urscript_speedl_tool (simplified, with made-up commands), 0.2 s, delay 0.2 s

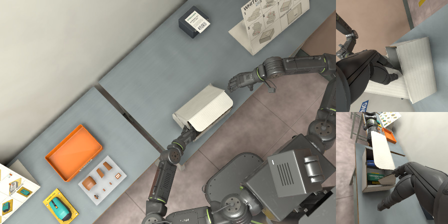R 236 1325 470, -5 100 -7, -100 -5 -3, 81, tips 12 -8 104, 18 87 105, 3 87 105, -10 87 102, -24 86 87. L -4 1433 331, -13 53 84, -99 -1 -15, 0, tips 12 -33 104, 15 -46 105, 3 -43 105, -11 -44 101, -23 -44 91. Base. Camera 1540, -6 96 27, 100 7 0

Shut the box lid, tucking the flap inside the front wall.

right: speedl(in_tool([0.087, 0.121, 0.022, 0.34, 0.45, 1.11]), a=5)
right: rq_move(28)
right: set_thumb([0.000, 0.021, 0.004])
right: set_index([0.000, -0.011, 0.005])
right: set_middle([0.000, -0.006, 0.000])
right: set_ring([0.000, -0.011, 0.002])
right: set_little([-0.002, -0.002, 0.001])
left: speedl(in_tool([0.000, 0.000, 0.000, 0.00, 0.00, 0.00]), a=5)
left: rq_move(253)
left: set_thumb([0.000, 0.000, 0.000])
left: set_index([0.000, 0.000, 0.000])
left: set_middle([0.000, 0.000, 0.000])
left: set_ring([0.000, 0.000, 0.000])
left: set_little([0.000, 0.000, 0.000])
set_base([0.000, 0.000, 0.00])
